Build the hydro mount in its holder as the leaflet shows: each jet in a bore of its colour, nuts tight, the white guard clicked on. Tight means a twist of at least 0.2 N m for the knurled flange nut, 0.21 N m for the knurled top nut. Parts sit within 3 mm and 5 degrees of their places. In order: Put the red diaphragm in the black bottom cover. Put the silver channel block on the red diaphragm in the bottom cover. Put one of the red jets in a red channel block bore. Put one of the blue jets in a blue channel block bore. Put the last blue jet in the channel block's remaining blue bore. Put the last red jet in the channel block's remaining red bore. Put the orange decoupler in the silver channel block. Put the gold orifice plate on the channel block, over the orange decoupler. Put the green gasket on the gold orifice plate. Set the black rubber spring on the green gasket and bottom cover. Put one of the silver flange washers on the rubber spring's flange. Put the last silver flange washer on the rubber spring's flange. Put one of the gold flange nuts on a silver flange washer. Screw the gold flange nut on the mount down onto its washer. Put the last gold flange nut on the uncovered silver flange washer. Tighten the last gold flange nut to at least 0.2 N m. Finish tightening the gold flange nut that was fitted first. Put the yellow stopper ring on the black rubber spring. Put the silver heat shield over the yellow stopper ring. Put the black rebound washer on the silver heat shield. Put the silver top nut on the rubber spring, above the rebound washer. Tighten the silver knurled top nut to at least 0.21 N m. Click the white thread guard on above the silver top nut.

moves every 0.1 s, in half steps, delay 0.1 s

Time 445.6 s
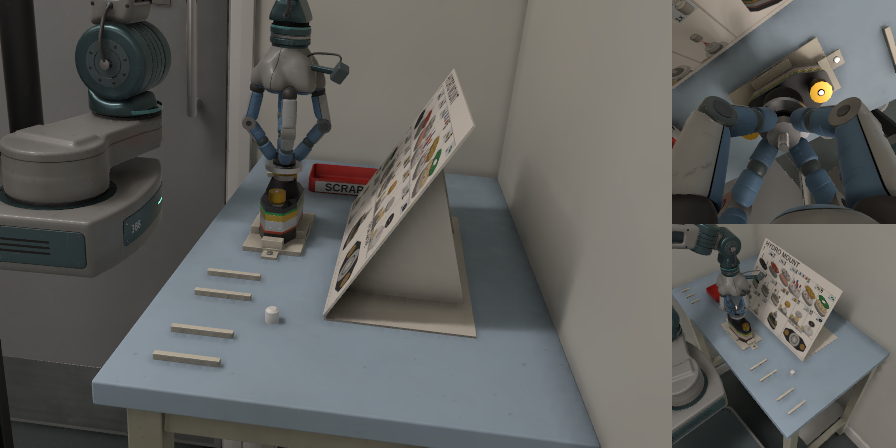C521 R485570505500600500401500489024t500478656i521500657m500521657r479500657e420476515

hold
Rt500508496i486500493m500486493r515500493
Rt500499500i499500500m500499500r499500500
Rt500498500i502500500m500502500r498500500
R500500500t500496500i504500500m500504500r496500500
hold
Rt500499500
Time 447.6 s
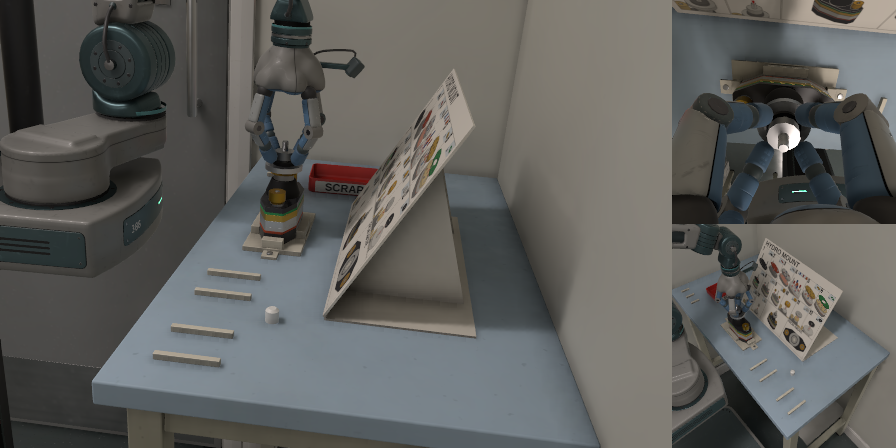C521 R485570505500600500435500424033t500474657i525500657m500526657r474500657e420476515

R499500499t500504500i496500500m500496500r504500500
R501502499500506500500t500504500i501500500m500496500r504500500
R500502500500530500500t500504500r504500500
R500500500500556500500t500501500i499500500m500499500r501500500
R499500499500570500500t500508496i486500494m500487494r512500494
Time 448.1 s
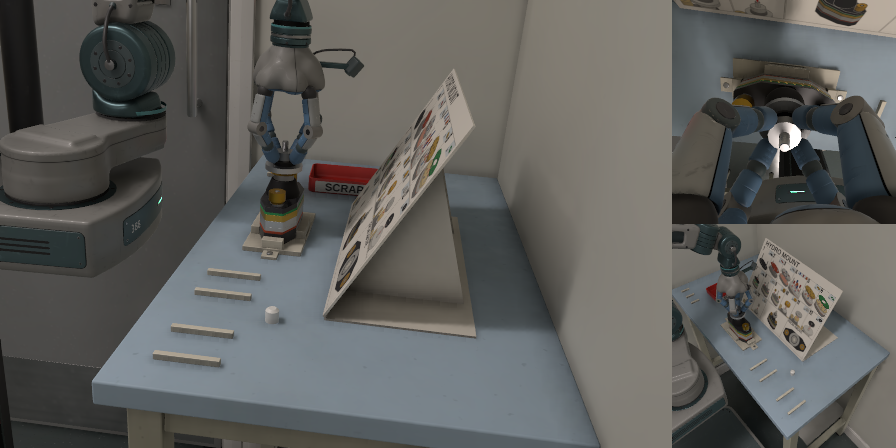C521 R485570505500600500423500437027t500478658i525500657m500524658r477500658e420476515

R500500497500572500500t500516491i474500487m500476486r523500487
R500500500500572500500t500522488i468500482m500468481r531500481
R499500499500568500500t500521488i468500481m500469481
R499500499500544500500t500519489m500468480
R497498500500518500500i471500482m500469481
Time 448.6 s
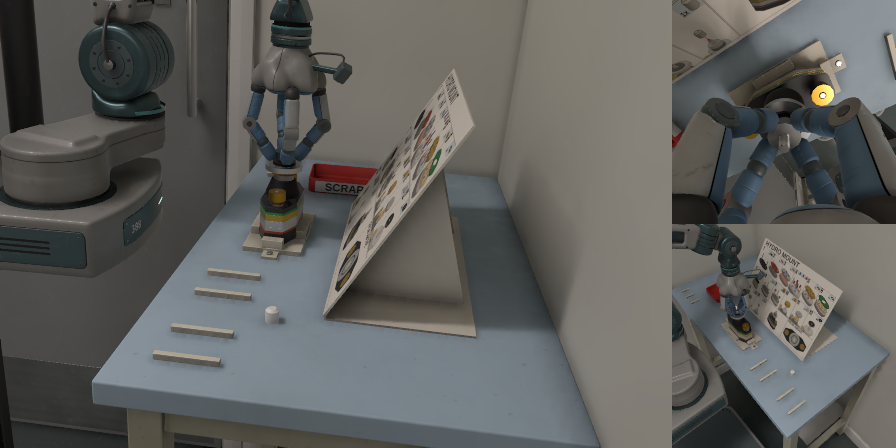C521 R485570505500600500401500486024t500480656i521500657m500522657r478500657e420476515

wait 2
Rt500514493i477500488m500477487r523500488
Rt500505498i492500497m500492497r508500497
Rt500499500i501500500m500501500r499500500
R500500500t500497500i503500500m500503500r497500500
R500500500t500496500i504500500m500505500r496500500
hold
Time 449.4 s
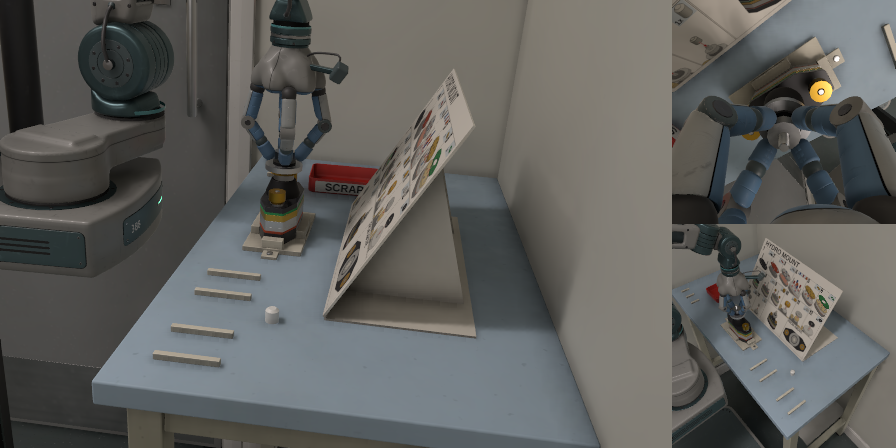C521 R485570505500600500401500490030t500476656i524500657m500525657r476500657e420476515

Rm500502500
Rt500498500i502500500m500502500r498500500
Ri502500500r498500500
Rt500498500i502500500r498500500
Rt500498501i502500500
hold
Rr499500500
hold
R500494500
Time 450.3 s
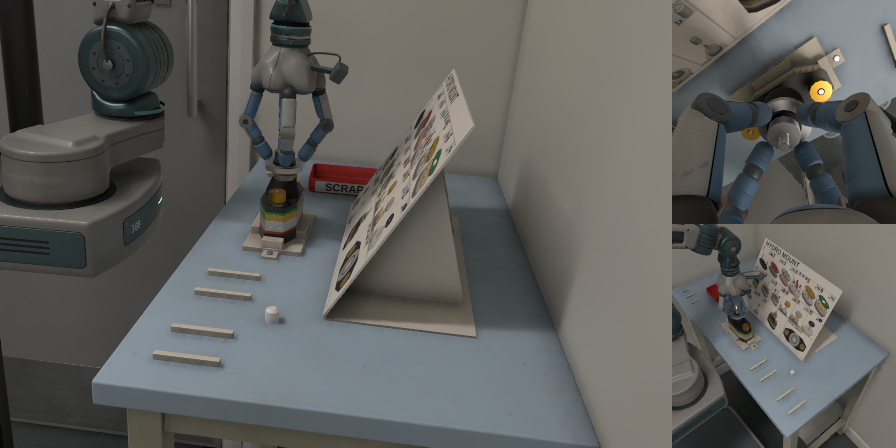C521 R485570505500600500401500490038t500471658i529500657m500528657r471500657e420476515

R500484500
R500476500
R500474500
R499480499
R500490500
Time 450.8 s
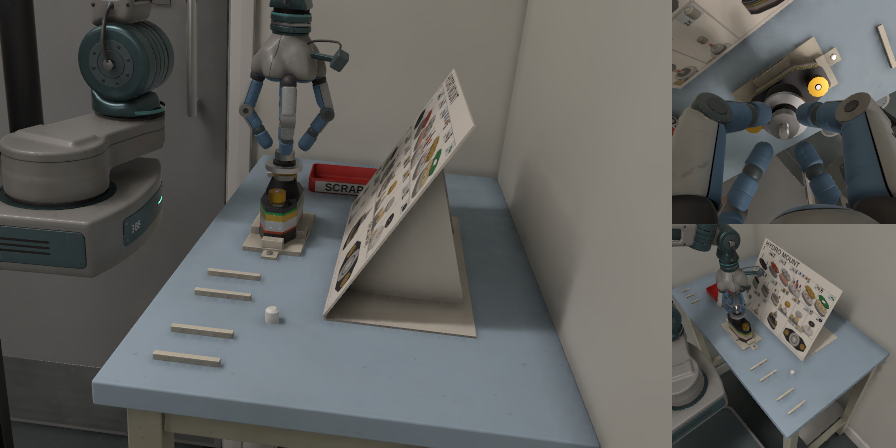C521 R485565505500600500401500490038t500471658i529500657m500528657r471500657e418476515

R501496499
hold
hold
Ri501500501m500501501r499500501
Rt500491503i515500504m500510504r486500504
Rt500470506i547500505m500531506r453500505
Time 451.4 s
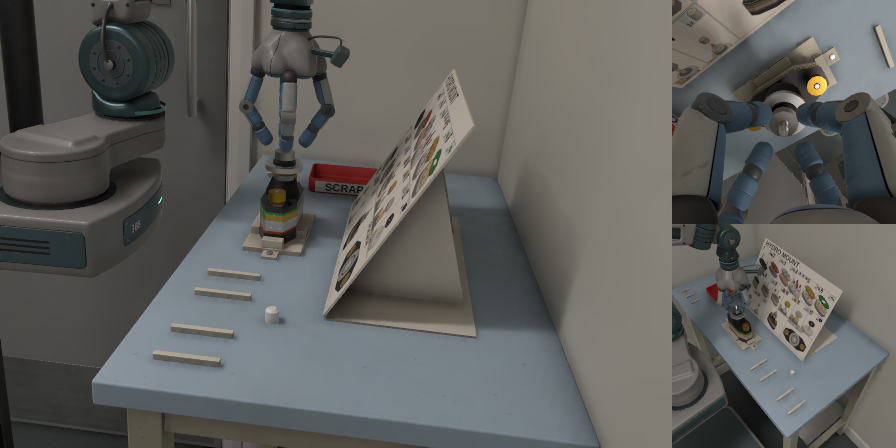C521 R485564505500600500401500490042t500469658i532500659m500530658r468500658e417476515

Rt500450503i575500492m500550503r425500493
Rt500449497i575500480m500554497r424500480
Rt500465494i553500477m500539494r447500477
Rt500483495
Ri512500490r489500491
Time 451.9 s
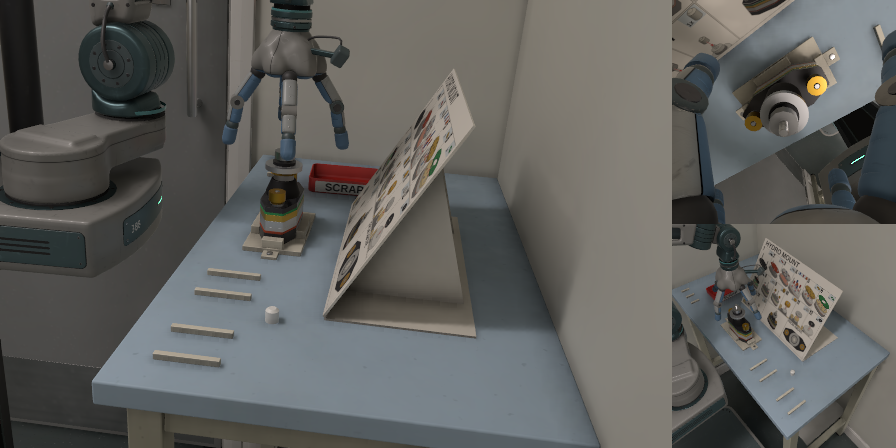C521 R485564505500600500401500490160t500408658i619500643m500591658r381500643e417476515

Rr494500495
R500498500t500506500m500495500
R501484499t500512500m500488500
R500468494t500512500m500488500
R500460483t500511500m500489500
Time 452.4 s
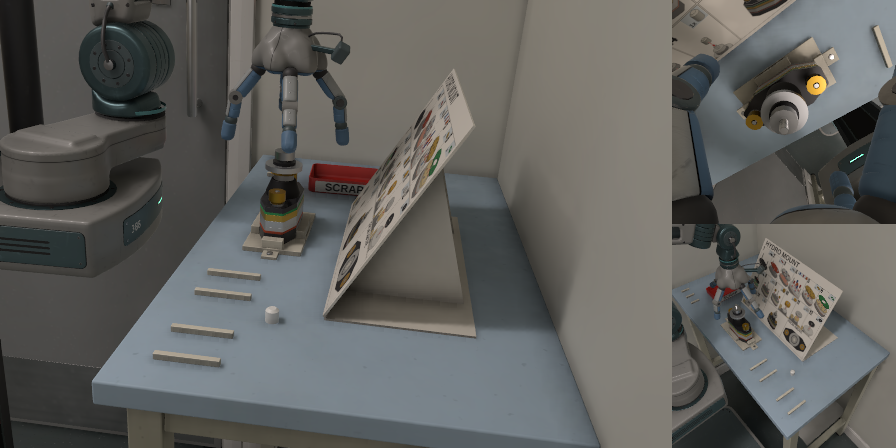C521 R485562505500600500401500490150t500416658i624500638m500585658r376500638e417476515

R502462467t500511500m500489500
R503484443500498500500t500511500m500489500
R504508424t500511500m500490500
R502524411500496500500t500511500m500490500
R504528407t500511500m500489500
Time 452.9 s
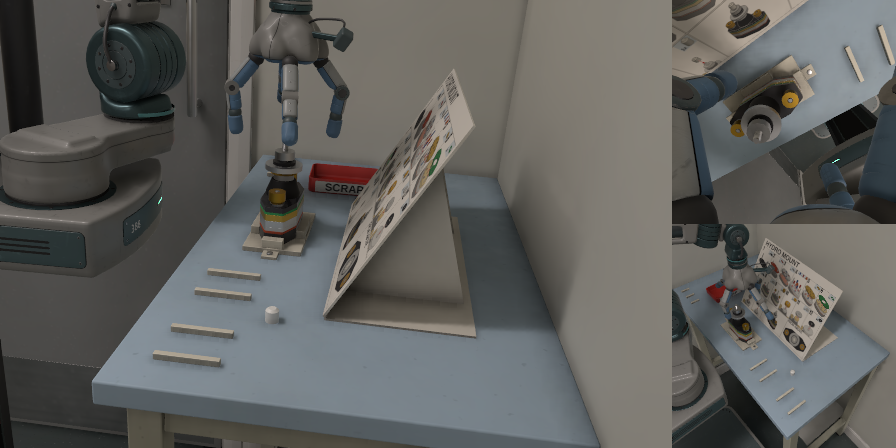C521 R485559489501600501401501488115t500435658i624500638m500568658r376500638e420476515

R504528404499496501500t500511500m500490500
R504530404t500512500m500489500
R504538410499498499500t500512500m500489500
R502546414499498499500t500512500m500489500
R502550417t500512500m500488500
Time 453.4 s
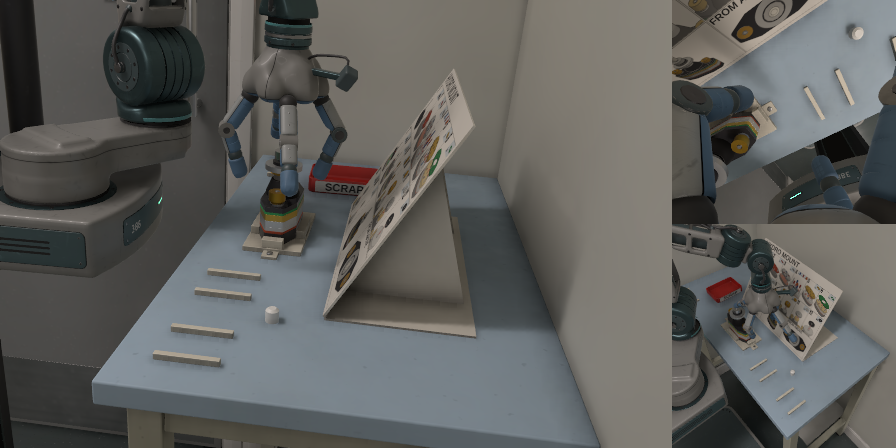C521 R487568465500600501401501485080t500453658i624500638m500552658r376500638e435476507

R504554418499496501500t500513500m500487500
R504556418t500513500m500487500
R504554418499498499500t500513499m500486499
R504552421499498499500t500511499m500486499
R504548429t500505500m500487500
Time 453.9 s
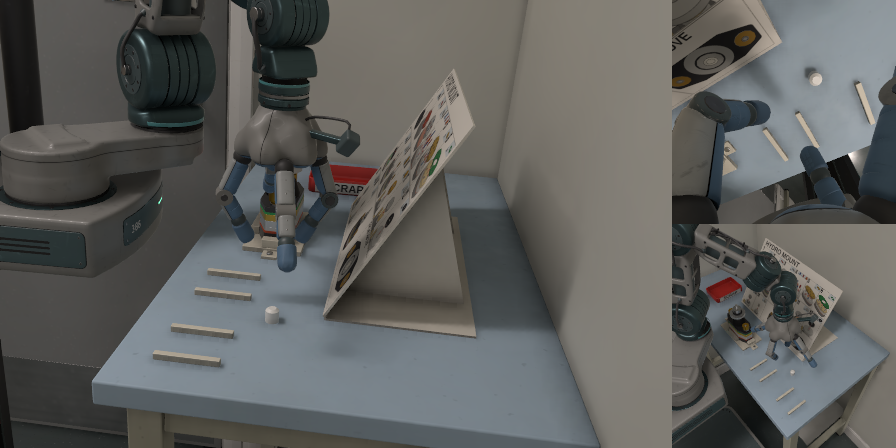C521 R487583443500600501402500482041t500473657i624500638m500533658r376500638e450477489

R503538443499498499500t500500501m500496500
R502528459t500506498i499500501m500492497r501500501
R502514479t500502500i500500499m500496500r500500499
R501504493t500507497i499500501m500488496r501500501
Rt500512494i495500504m500480490r505500504
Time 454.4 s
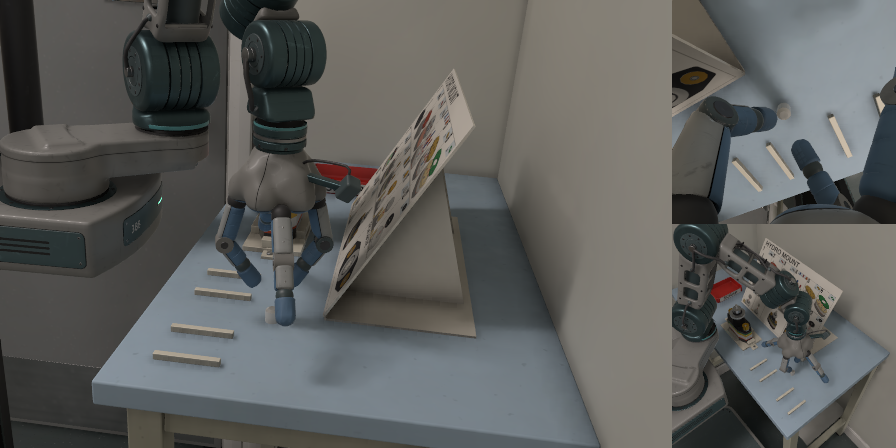C521 R488589434500600501402500481027t500477657i623500639m500523657r377500638e455479480

Rt500502499i501500500m500498499r500500501
Rt500494503m500508504r499500499
R500508500
R500520500500498500500
R499534501
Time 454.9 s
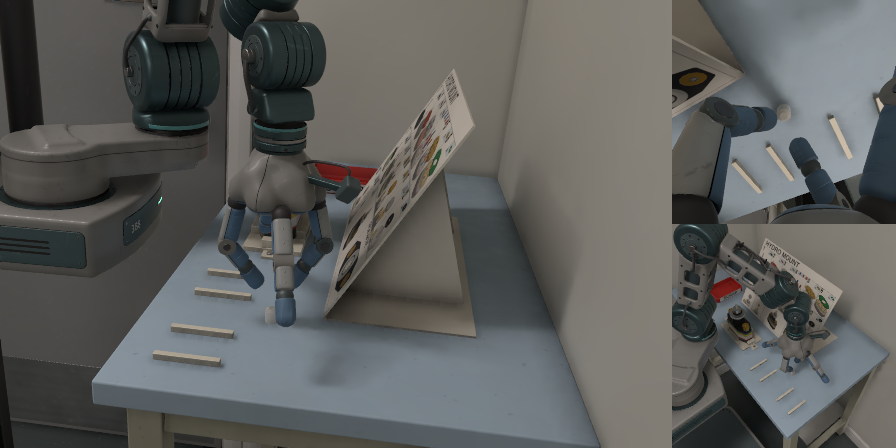C521 R488590434500600500402500481026t500477657i624500638m500522657r376500638e455479480

R500544500
R500544500
R500536500
R500522500
hold
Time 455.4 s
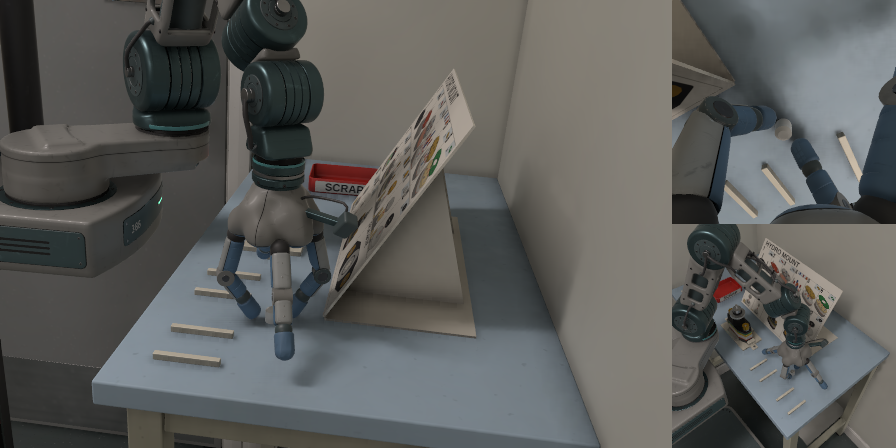C521 R488600434500600501402500481028t500476657i624500638m500523657r376500638e459482474

hold
Rt500505500m500495500
hold
Rt500505500m500495500
Rt500505500m500495500
Rt500505500m500495500
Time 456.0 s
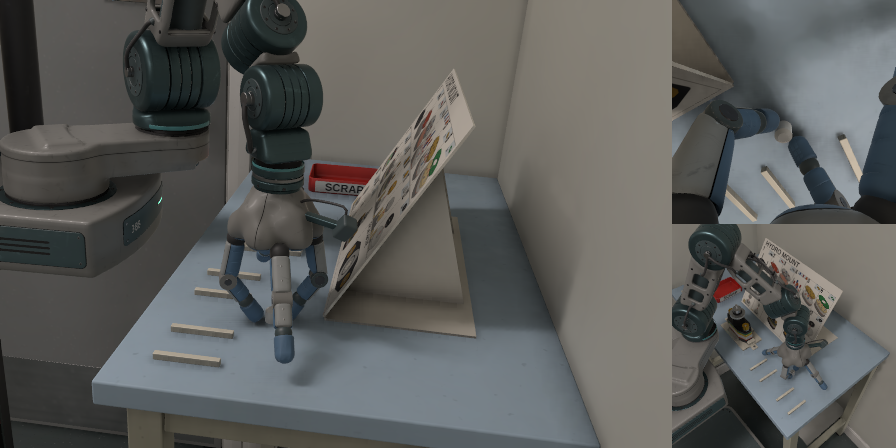C521 R488600434500600500402500480018t500482657i624500638m500519658r376500638e459482474

Rt500505500m500495500
Rt500502499m500495498
Rt500507496i497500502m500488493r503500502
Rt500512493i494500505m500480488r506500505
Rt500513492i493500506m500480487r507500506
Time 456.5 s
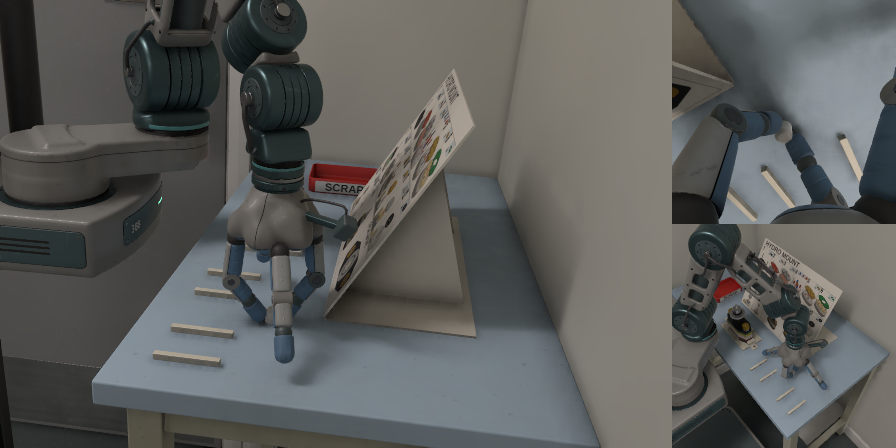C521 R488600434500600500402500480012t500484657i622500640m500515657r378500640e459482474

Rt500514492i493500505m500479488r507500505
Ri493500505r507500505
Rt500513493i493500505r507500505
Ri493500505r507500505
Ri493500505r507500505
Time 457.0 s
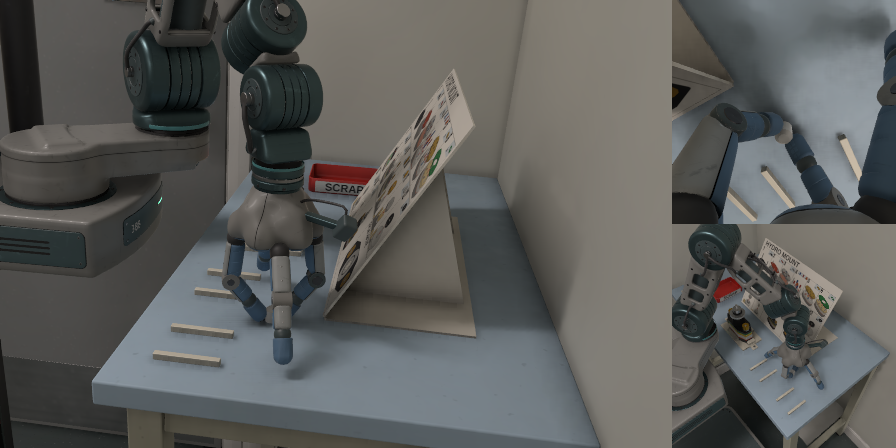C521 R488600434500600500402500480011t500485656i612500647m500515657r388500648e459482474

Ri493500504r507500504
R500494503i493500504r507500504
R500480503i493500504r507500504
R498464513499496501500i493500504r507500504
R498454527499492501500
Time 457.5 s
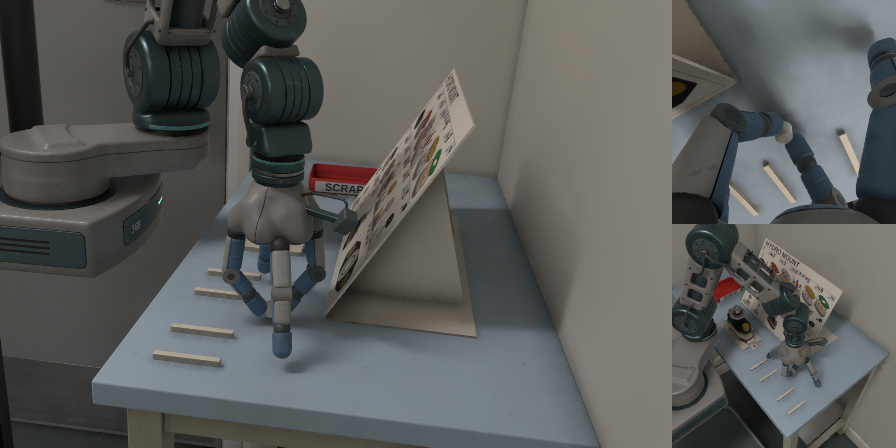C521 R488596435500600500402500480011t500485656i601500654m500515657r399500655e458481477

R497450551500486500500
R494450571500482500500
R492450586500478500500
R492450595501476501500
R492448595501474501500
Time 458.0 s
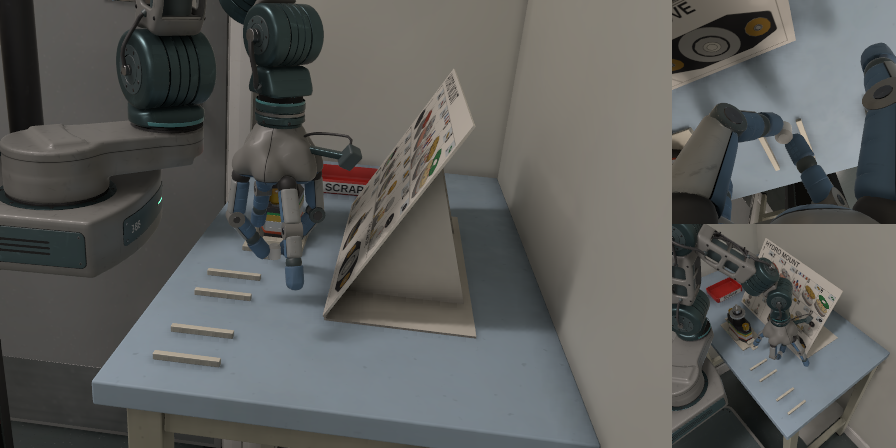C521 R486583454500600499407500463011t500485656i598500656m500515657r402500656e445476496

R492448595501474501500
R490448596501474501500
R492448595501474501500
R493448596501474501500
R493448596503474500500
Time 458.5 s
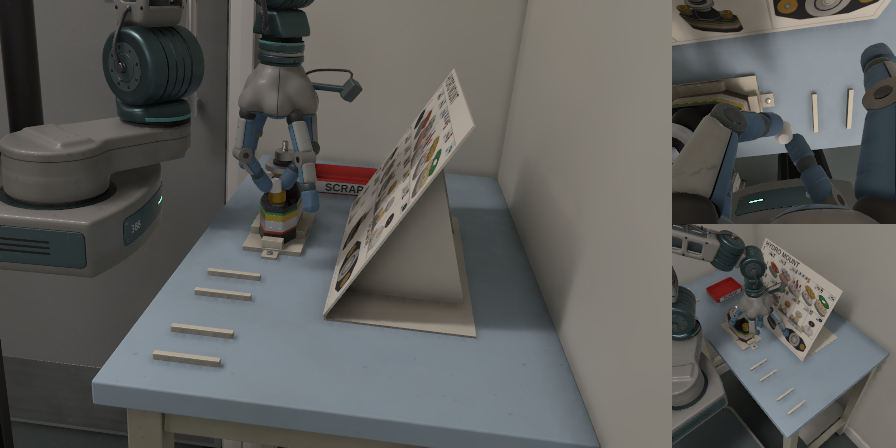C521 R484571476500600499417500444011t500485656i598500656m500515657r402500656e430476510

R492452595503474500500
R493454593501474501500
R495464583501478501500
R495480566501482501500
R497492542501488501500
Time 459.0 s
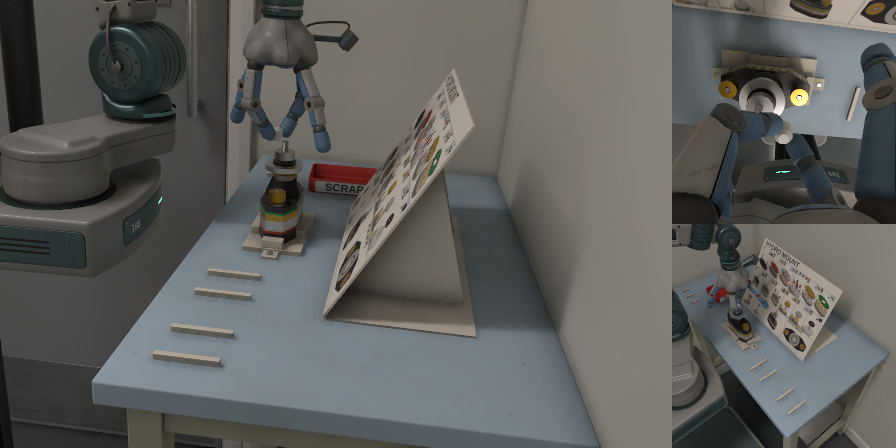C521 R481559501500600499432500427011t500485656i598500656m500515657r402500656e413477515

R500498520
hold
hold
hold
R510502502
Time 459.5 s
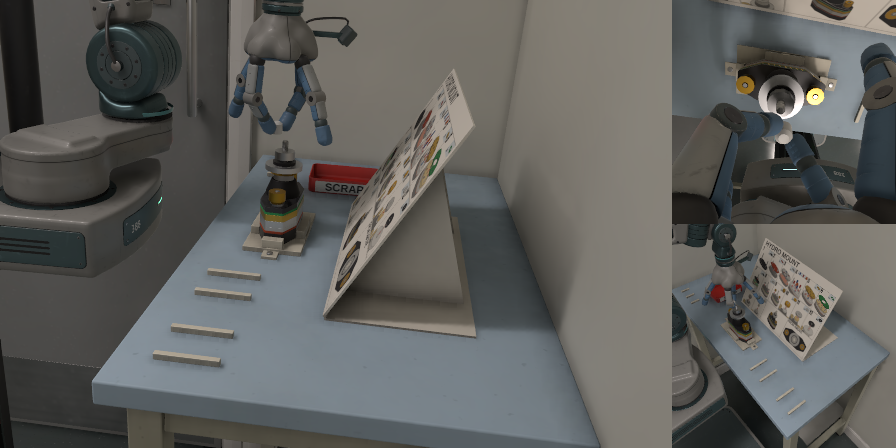C521 R481559504500600500434500425011t500485656i598500656m500515657r402500656e412477515

R518506504
R518510504
R513514504
R506514503
R503514500501500499500
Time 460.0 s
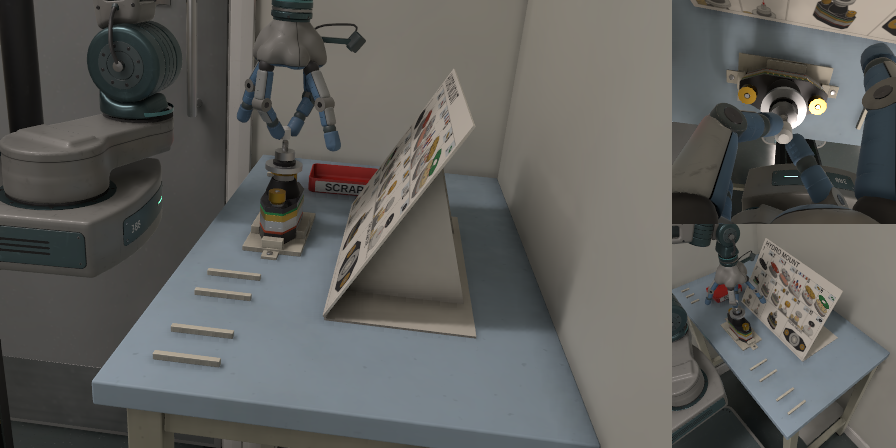C521 R485562505500600500434500425011t500485656i598500656m500515657r402500656e416476514

R499514499
R499514499
hold
hold
R500500500
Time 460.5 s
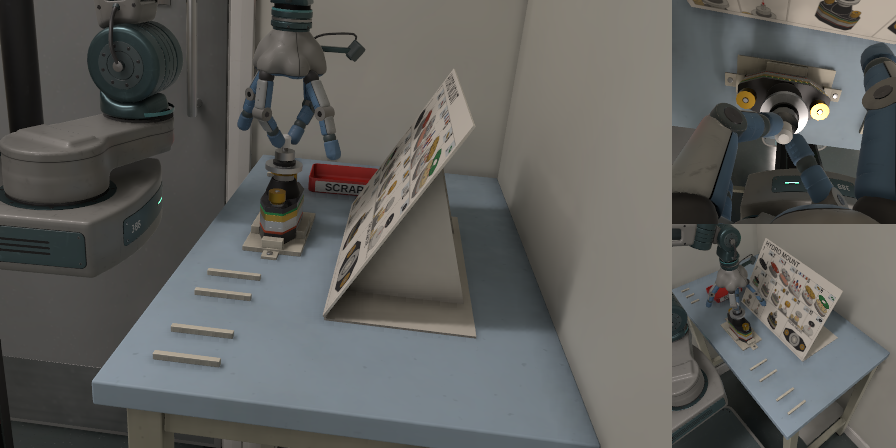C521 R485564505500600500434500425011t500485656i598500656m500515657r402500656e417476514

hold
hold
R500504500
R500506500
R500508500
R500510500
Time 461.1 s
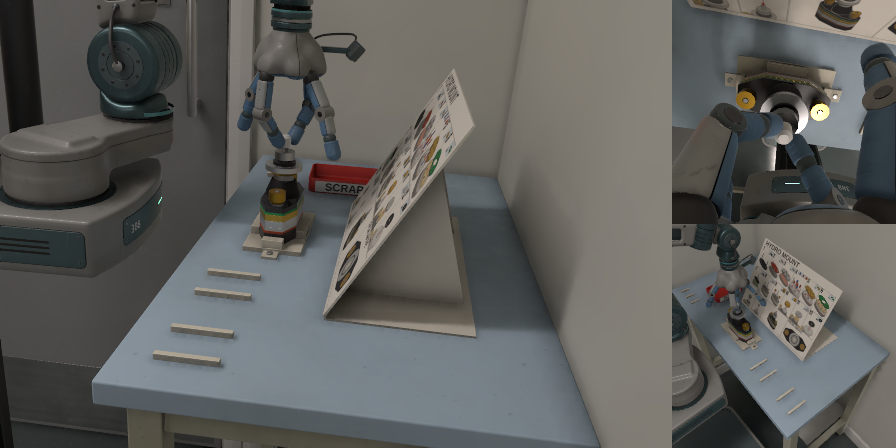C521 R485565505500600500434501425011t500486656i598500656m500515657r402500656e417476514

R500512500
R500514500
Rt500512495m500479488
hold
hold
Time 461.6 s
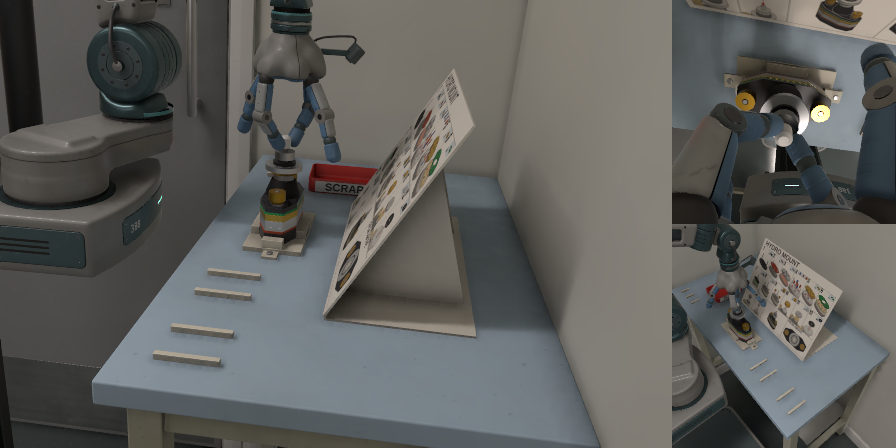C521 R485565505501600500434501425010t500486656i598500656m500515657r402500656e417476514

R500502500
R500494500
hold
hold
hold
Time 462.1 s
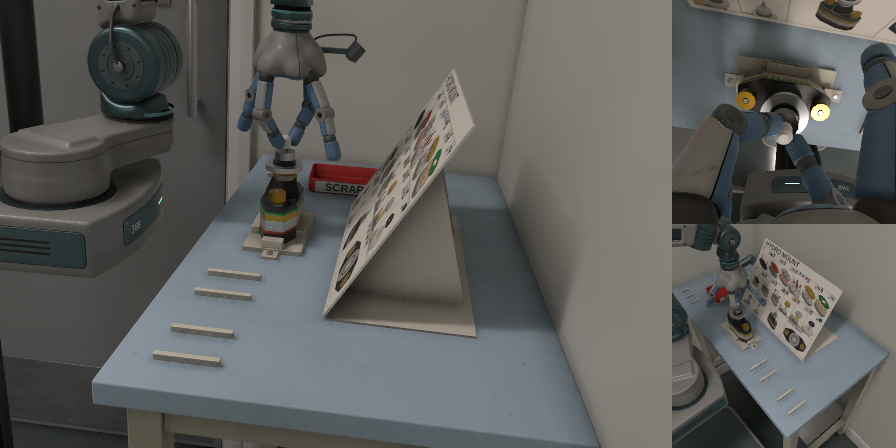C521 R485565505500600500434501425012t500485657i598500656m500516658r402500656e417476514

Rt500506497m500488494
R500502500t500500499m500499500
Rt500498500m500502500
Rt500496500m500504500
Rt500494500i507500496m500506499r493500496
Ri515500491r485500491
Ri518500488m500503500r485500491
R500490497i514500490r486500490
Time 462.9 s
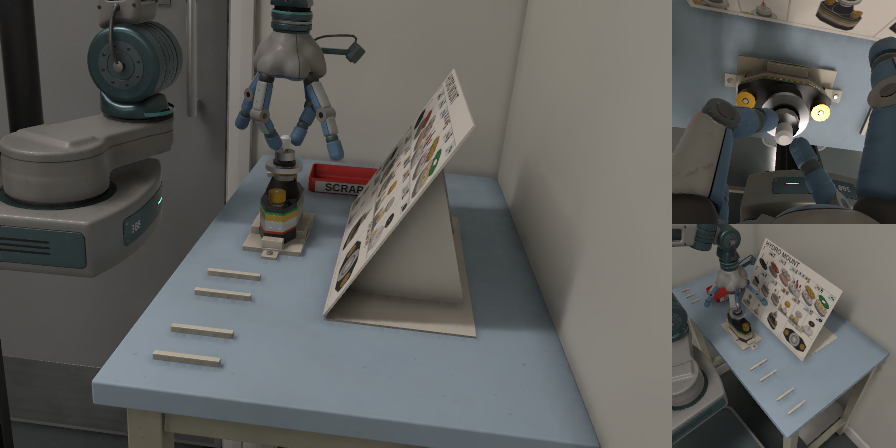C521 R485565505500600500434500425025t500478657i610500649m500522657r391500649e417476514

R500472497i512500491r487500490
R497452500t500487500i509500493m500512500r489500492
R493432501t500482500m500517500
R480424503t500485500
R466426502i502500498r499500499
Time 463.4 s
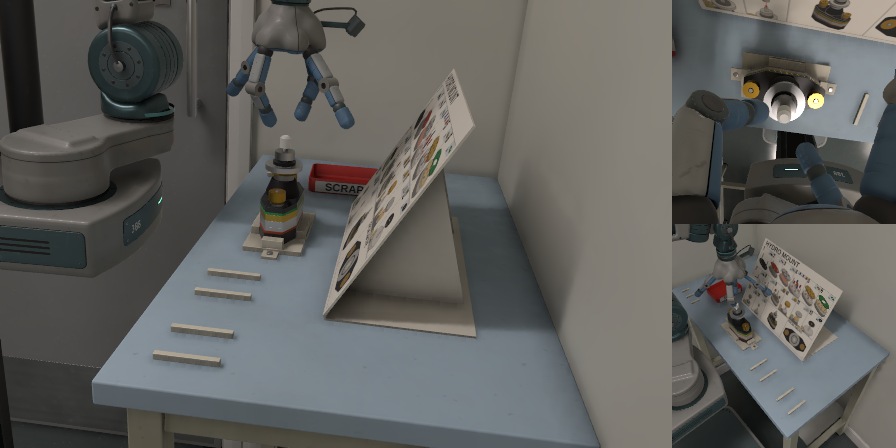C521 R484554505501600500434501425050t500464657i623500639m500534657r377500639e414477514

R459440504e459506515
R460456505
R470474504
R487488498
hold
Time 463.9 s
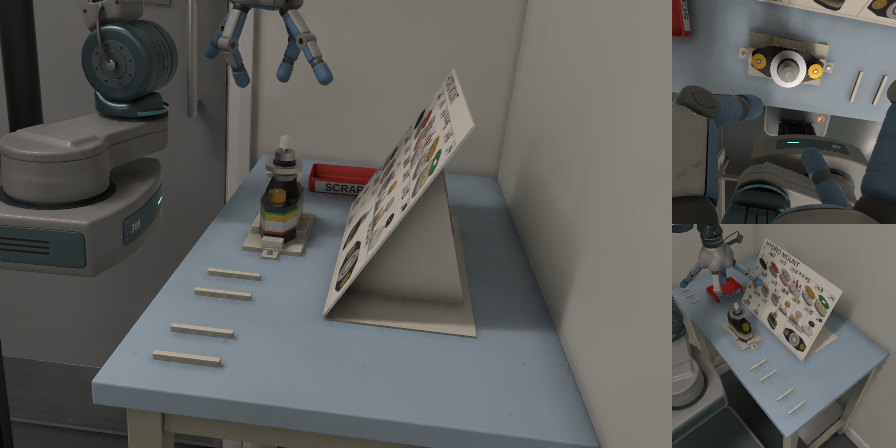C521 R475541506501600500434501425060t500460657i624500638m500539657r376500638e403479518

R500500500
hold
hold
hold
hold
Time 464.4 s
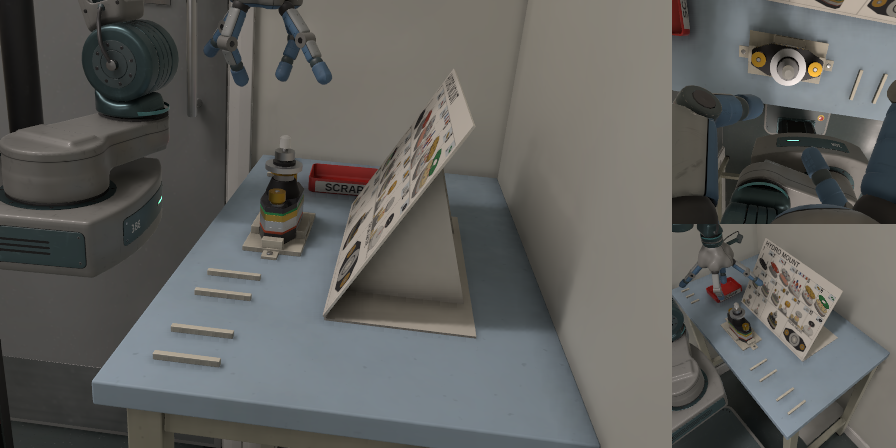C521 R475541506500600500434500425060t500460657i624500638m500539657r376500638e404479517

hold
hold
hold
hold
hold
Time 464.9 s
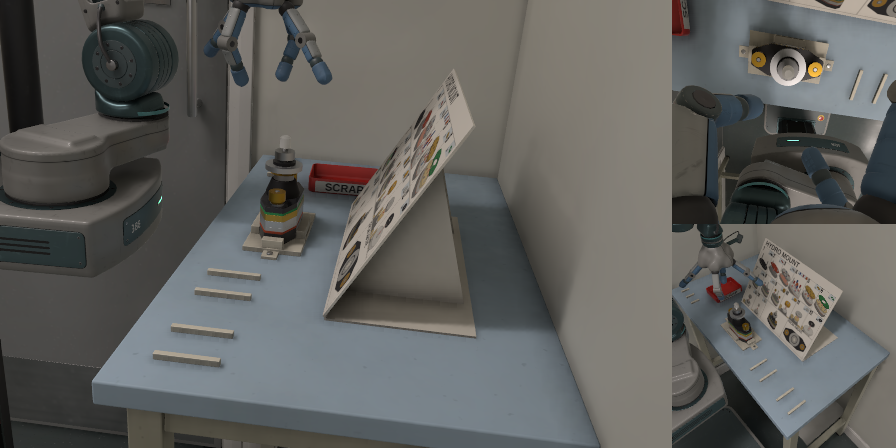C521 R475541506500600500434500425060t500460657i624500638m500539657r376500638e404479517

done
